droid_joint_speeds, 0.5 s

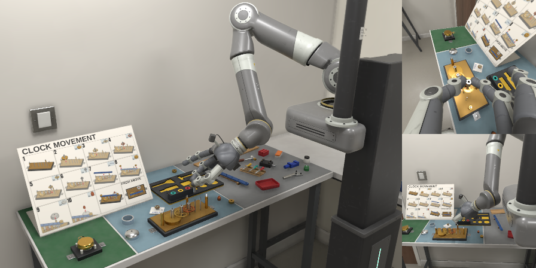R joints -25 60 28 142 18 -76 76, 299 427 1008, 34 71 -61, 92 -40 4, 6, tips 0 -17 176, 30 94 177, 0 13 178, -30 95 176. Torso joints 982. Camera -691 1082 1599, 78 -53 -34, -56 -83 0

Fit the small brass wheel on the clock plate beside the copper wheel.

[-0.01, 0.09, -0.01, -0.04, -0.04, -0.03, 0.00, 1.00, 0.000, 0.000, 0.000, 0.000, 0.000, 0.000, 0.000, 0.000, 0.000, 0.000, 0.000, 0.000, 0.000]
